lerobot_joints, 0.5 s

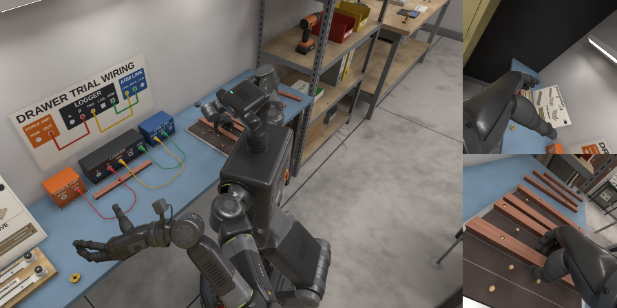R joints 96 74 -119 119 58 -100 160, 333 -456 852, 10 -4 -99, -31 -95 1, 34, tips 15 21 124, 21 71 125, 4 70 125, -13 70 122, -28 70 109. L joints 101 132 -44 143 -100 62 -48, 256 455 1309, 96 -23 -14, -22 -97 9, 96, tips 15 12 123, 21 -106 124, 4 -106 125, -13 -107 122, -28 -104 102. Torso joints 289. Base. Camera -199 741 1994, 26 -65 -71, -93 -37 0
{"right_j1.pos": 95.7, "right_j2.pos": 74.0, "right_j3.pos": -118.7, "right_j4.pos": 118.6, "right_j5.pos": 58.1, "right_j6.pos": -100.0, "right_j7.pos": 159.6, "right_grip.pos": 35, "right_thumb_x.pos": 15.1, "right_thumb_y.pos": 21.3, "right_thumb_z.pos": 124.2, "right_index_x.pos": 21.4, "right_index_y.pos": 70.7, "right_index_z.pos": 125.5, "right_middle_x.pos": 3.6, "right_middle_y.pos": 69.9, "right_middle_z.pos": 125.3, "right_ring_x.pos": -12.6, "right_ring_y.pos": 70.0, "right_ring_z.pos": 121.5, "right_little_x.pos": -27.6, "right_little_y.pos": 69.9, "right_little_z.pos": 109.3, "left_j1.pos": 100.8, "left_j2.pos": 131.9, "left_j3.pos": -43.6, "left_j4.pos": 142.7, "left_j5.pos": -100.4, "left_j6.pos": 61.7, "left_j7.pos": -47.9, "left_grip.pos": 100, "left_thumb_x.pos": 15.0, "left_thumb_y.pos": 12.0, "left_thumb_z.pos": 123.1, "left_index_x.pos": 21.1, "left_index_y.pos": -105.6, "left_index_z.pos": 124.2, "left_middle_x.pos": 3.9, "left_middle_y.pos": -106.2, "left_middle_z.pos": 125.3, "left_ring_x.pos": -12.6, "left_ring_y.pos": -106.9, "left_ring_z.pos": 121.5, "left_little_x.pos": -28.2, "left_little_y.pos": -104.4, "left_little_z.pos": 102.2, "t1.pos": 288.5, "forward.pos": 0.0, "left.pos": 0.0, "turn_left.pos": 0.0}

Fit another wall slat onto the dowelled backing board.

{"right_j1.pos": 98.0, "right_j2.pos": 74.3, "right_j3.pos": -116.7, "right_j4.pos": 120.9, "right_j5.pos": 59.4, "right_j6.pos": -103.2, "right_j7.pos": 157.5, "right_grip.pos": 38, "right_thumb_x.pos": 15.3, "right_thumb_y.pos": 21.1, "right_thumb_z.pos": 124.7, "right_index_x.pos": 21.4, "right_index_y.pos": 73.3, "right_index_z.pos": 125.3, "right_middle_x.pos": 3.6, "right_middle_y.pos": 72.9, "right_middle_z.pos": 125.2, "right_ring_x.pos": -12.6, "right_ring_y.pos": 73.9, "right_ring_z.pos": 121.6, "right_little_x.pos": -27.6, "right_little_y.pos": 75.7, "right_little_z.pos": 109.3, "left_j1.pos": 100.9, "left_j2.pos": 131.9, "left_j3.pos": -43.7, "left_j4.pos": 142.7, "left_j5.pos": -100.4, "left_j6.pos": 61.7, "left_j7.pos": -47.9, "left_grip.pos": 100, "left_thumb_x.pos": 15.0, "left_thumb_y.pos": 11.9, "left_thumb_z.pos": 123.1, "left_index_x.pos": 21.1, "left_index_y.pos": -105.6, "left_index_z.pos": 124.2, "left_middle_x.pos": 3.9, "left_middle_y.pos": -106.2, "left_middle_z.pos": 125.3, "left_ring_x.pos": -12.6, "left_ring_y.pos": -106.9, "left_ring_z.pos": 121.5, "left_little_x.pos": -28.2, "left_little_y.pos": -104.4, "left_little_z.pos": 102.2, "t1.pos": 288.5, "forward.pos": 0.2, "left.pos": 0.0, "turn_left.pos": 0.0}
